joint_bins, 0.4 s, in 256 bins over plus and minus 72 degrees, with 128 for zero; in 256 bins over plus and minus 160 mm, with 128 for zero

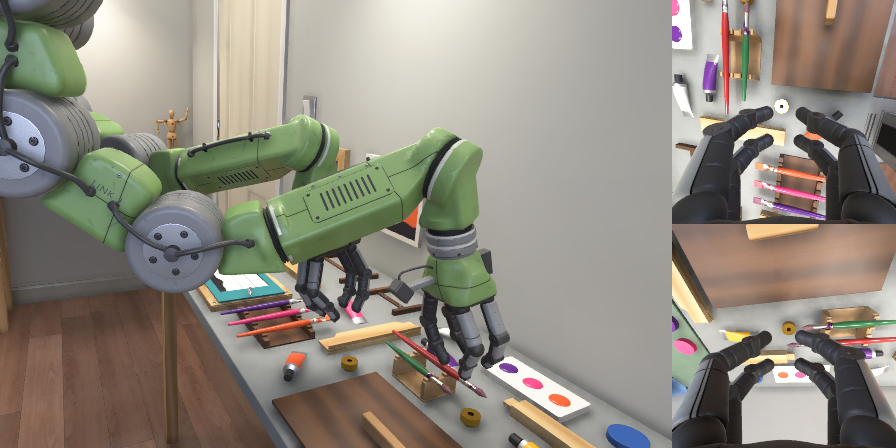R joints 20 -3 45 71 43 -124 -63, 540 -365 110, 23 -8 -97, 8 99 -6, 25, tips 19 -21 147, 18 20 147, -18 20 146, -18 -20 146. L joints -44 -1 57 50 37 -112 85, 461 -167 111, 19 -18 -97, -98 -9 -17, 24, tips 18 20 147, 18 -20 147, -18 -20 147, -18 20 147. Torso joints 745. Base. Camera 103 -767 419, 48 84 -25, 87 -48 7

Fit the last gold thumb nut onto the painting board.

127 142 122 110 130 124 130 77 128 123 128 128 134 128 128 133 128 128 123 128 129 152 115 106 129 126 129 50 128 128 128 128 128 128 128 128 128 128 128 128 128 128 128 128
